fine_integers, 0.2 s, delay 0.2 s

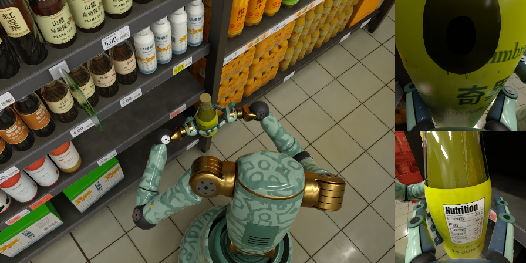R 346 191 697, -23 97 -9, 97 23 0, 83, tips 0 -50 96, 0 49 97. L 353 176 670, 54 -84 -4, -84 -54 1, 54, tips 0 32 96, 0 -33 96. Camera -265 187 1845, 44 2 -90, 12 -99 3
34602,19139,69710,-10966,-13838,-9947,8320,0,-4953,9643,0,4901,9686,35250,17640,66991,16478,-8963,15825,5391,0,3180,9551,0,-3302,9611

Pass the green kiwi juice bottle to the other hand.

34576,19156,69730,-10967,-13839,-9954,7073,0,-4068,9659,0,4005,9709,35243,17647,67108,16513,-8992,15803,3909,0,250,8846,0,1323,7660
